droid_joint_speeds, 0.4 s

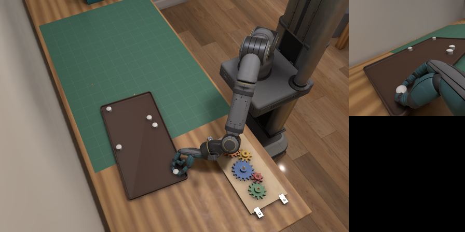R joints -37 50 7 85 88 -55 14, 593 282 17, 75 32 -58, 40 -92 0, 8, tips 13 24 105, 13 52 106, 5 37 58. Torso joints 446. Base. Camera 784 670 1010, -24 -50 -83, -89 45 -1

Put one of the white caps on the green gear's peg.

[-0.05, -0.12, 0.06, 0.04, 0.09, -0.09, -0.09, 1.00, 0.000, 0.000, 0.000, 0.000, 0.000, 0.000, 0.000, 0.001, -0.009, 0.000, 0.000, 0.000, 0.000]
